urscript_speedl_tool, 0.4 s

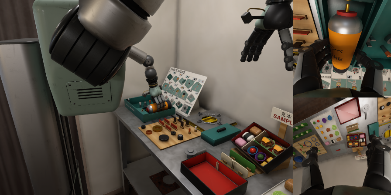R 348 98 558, 0 100 0, -20 0 98, 126, tips 0 -75 145, 23 74 147, 0 74 147, -23 74 147. L 64 501 1204, 19 98 10, -47 0 88, 56, tips 0 39 144, 23 -36 146, 0 -35 146, -23 -34 147. Base. Camera 1432, -1 34 94, 100 3 0

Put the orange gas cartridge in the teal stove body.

speedl(in_tool([0.000, 0.000, 0.000, 0.00, 0.00, 0.00]), a=5) # right
rq_move(0) # right
set_thumb([0.000, 0.000, 0.000]) # right
set_index([0.000, 0.000, 0.000]) # right
set_middle([0.000, 0.000, 0.000]) # right
set_ring([0.000, 0.000, 0.000]) # right
speedl(in_tool([0.006, 0.000, 0.026, 0.00, 0.00, 0.00]), a=5) # left
rq_move(171) # left
set_thumb([0.000, 0.000, 0.000]) # left
set_index([0.000, 0.000, 0.000]) # left
set_middle([0.000, 0.000, 0.000]) # left
set_ring([0.000, 0.000, 0.000]) # left
set_base([0.000, 0.000, 0.000])
